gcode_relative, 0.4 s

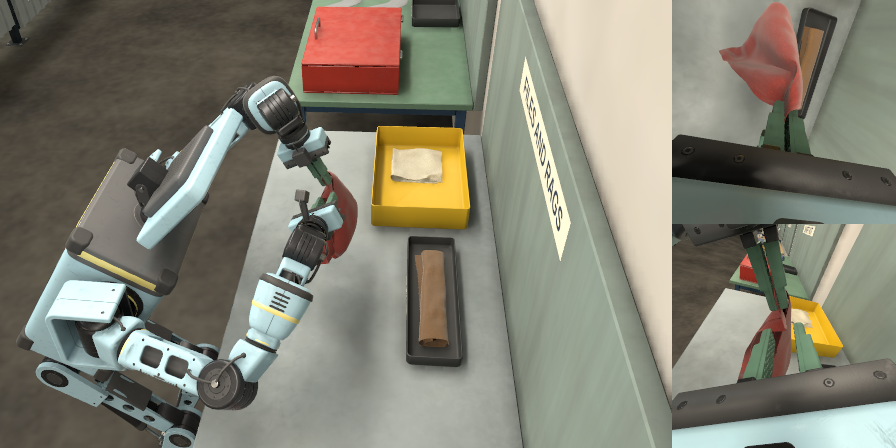R 550 32 324, 12 98 -16, 88 -3 47, 24. L 540 91 340, 46 0 -89, 89 -3 46, 3. Base. Camera 704 -1144 1276, -9 75 -65, 100 9 -3

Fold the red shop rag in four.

T1 G91 G1 X2.9 Y21.8 Z-2.0 A0.0 B0.1 C0.2 S21.1
T2 G91 G1 X0.0 Y0.0 Z0.0 A0.0 B0.0 C0.0 S0.0
